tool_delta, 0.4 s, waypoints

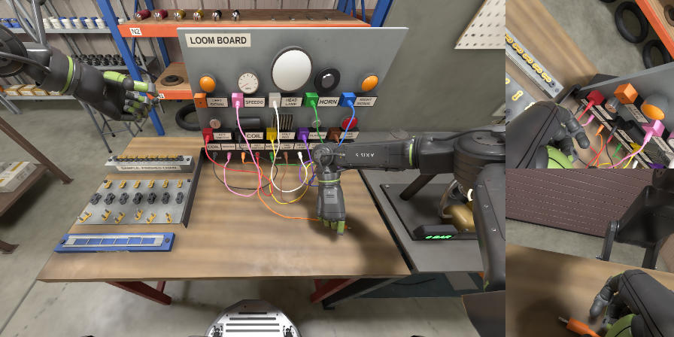R 268 534 264, 37 92 -10, -26 1 -96, 11, tips 18 29 106, 18 65 107, 6 43 74, -10 41 67, -21 39 60. L -201 194 388, 90 34 25, 43 -71 -56, 11, tips 17 -28 106, 17 -65 108, 6 -43 74, -10 -40 67, -21 -39 59. Base. Head 0 47. Camera 550, 0 73 68, 100 0 0

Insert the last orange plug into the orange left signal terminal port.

R506502507498500503501t500499500i500500500m500500500r500500500l500500500 L500500500500500500501t499500500i500500500m500500500l500500500 B500500500 E501500
